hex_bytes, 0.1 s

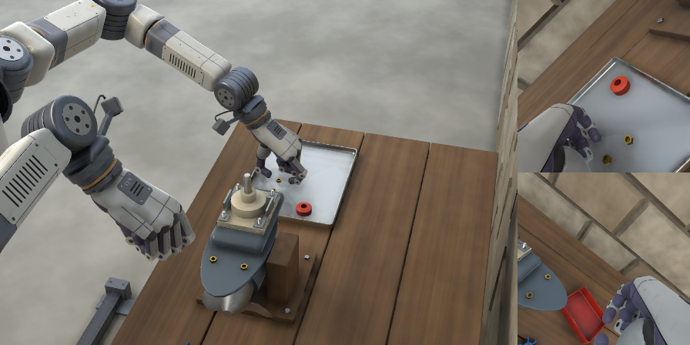R -157 724 743, -1 100 0, 95 1 -30, 5, tips 17 33 106, 18 61 108, 6 44 74, -10 40 66, -21 39 60. L 19 1008 1242, 0 100 0, -89 0 46, 24, tips 16 -20 107, 16 -75 107, 7 -44 74, -10 -40 65, -22 -39 59. Base. Camera 1012, -2 62 78, 100 3 0

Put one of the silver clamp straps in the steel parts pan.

800800800800800800F318008008008008008008008008008008008008008008008008007D9800800800BD2800800800800800800800800800800800800800800800800800800
